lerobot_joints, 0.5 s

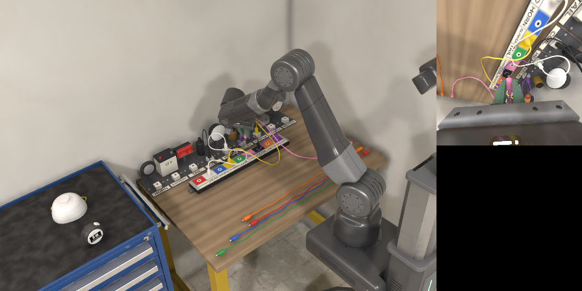R joints -15 41 83 -27 53 90, 635 8 174, 19 -33 -93, 86 51 0, 13. Torso joints 465. Base. Camera -547 873 1205, 68 -42 -59, -58 -81 -9
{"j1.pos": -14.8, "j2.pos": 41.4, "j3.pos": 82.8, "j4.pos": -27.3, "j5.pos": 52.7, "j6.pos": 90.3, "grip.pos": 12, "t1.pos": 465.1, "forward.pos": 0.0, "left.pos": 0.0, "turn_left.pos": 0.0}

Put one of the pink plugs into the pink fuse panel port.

{"j1.pos": -12.0, "j2.pos": 51.8, "j3.pos": 93.8, "j4.pos": -72.1, "j5.pos": 37.7, "j6.pos": 124.4, "grip.pos": 0, "t1.pos": 465.1, "forward.pos": 0.1, "left.pos": 0.0, "turn_left.pos": 0.0}
